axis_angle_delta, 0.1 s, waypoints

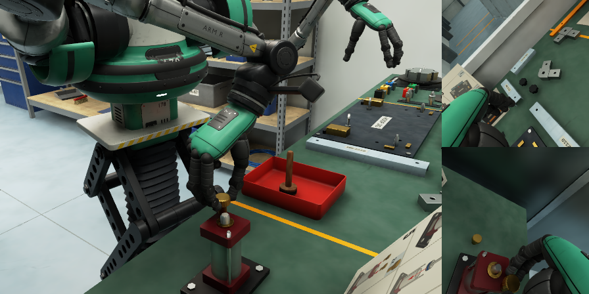R 410 -127 142, 0 0 -100, -13 -99 0, 18, tips 14 29 124, 24 62 125, 6 61 126, -10 43 56, -22 41 51. L 315 446 259, 1 0 -100, -100 0 -1, 96, tips 15 12 123, 21 -106 124, 4 -106 125, -12 -107 122, -28 -104 102. Base. Camera 777 -443 435, -69 60 -40, 66 75 -2

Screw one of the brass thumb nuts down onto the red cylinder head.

right position: 0.0 0.1 0.0; rotation: 0.37 0.07 0.93 0.8; gripper: 0.4; thumb: 0.0 0.3 -0.1; index: 0.0 -0.2 -0.1; middle: 0.0 -0.2 -0.1; ring: 0.1 -0.1 0.0; little: 0.0 0.0 0.0
left position: 0.0 0.1 0.0; rotation: -0.49 0.81 0.32 0.5
base: 0.1 0.0 0.0
